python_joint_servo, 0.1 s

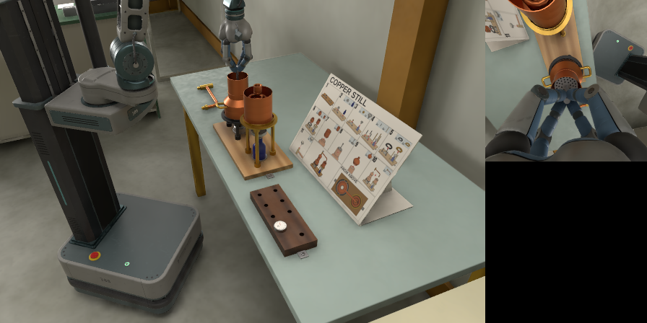R joints 13 -53 5 111 -1 64 -117, 472 183 992, -1 0 -100, -93 36 1, 7, tips 0 -11 157, 13 0 157, 0 15 157, -13 0 156. Torso joints 579. Base. Camera 889 -1000 1534, -27 75 -60, 95 30 -4
arm.servo_j([0.219, -0.926, 0.091, 1.938, -0.021, 1.116, -2.046])
arm.gripper.move(0.007)
arm.move_thumb(0.000, -0.011, 0.157)
arm.move_index(0.013, 0.000, 0.157)
arm.move_middle(0.000, 0.015, 0.157)
arm.move_ring(-0.013, 0.000, 0.156)
torso.move(0.579)
base.move(0.000, 0.000, 0.000)

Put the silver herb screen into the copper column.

arm.servo_j([0.222, -0.931, 0.105, 1.959, -0.020, 1.078, -2.046])
arm.gripper.move(0.000)
arm.move_thumb(0.000, 0.003, 0.148)
arm.move_index(-0.010, 0.000, 0.142)
arm.move_middle(0.001, -0.009, 0.142)
arm.move_ring(0.009, 0.000, 0.143)
